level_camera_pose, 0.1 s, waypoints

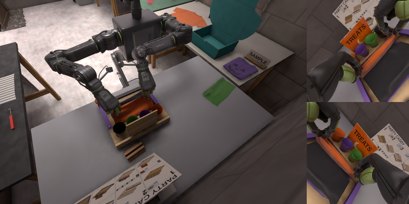R -183 615 356, 4 100 -7, 76 -7 -64, 0, tips 16 42 122, 23 57 125, 6 57 124, -10 43 56, -22 42 51. L -35 615 459, 4 100 -6, -31 7 95, 0, tips 16 -43 122, 23 -56 125, 6 -55 124, -10 -43 56, -22 -41 51. Base. Camera 725, 1 83 56, 100 -1 0
R454654339504600493576493436000t500500500i500500500m500500500r500500500l500500500 L491654365504600494469507595000t500500500i500500500m500500500r500500500l500500500 B500500500

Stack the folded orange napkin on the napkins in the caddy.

R453654341504600493576492436000t500507497i499494498m500496498l501499500 L490654366504600494469507595000t501492497i499505498m500503499r501500500l501501501
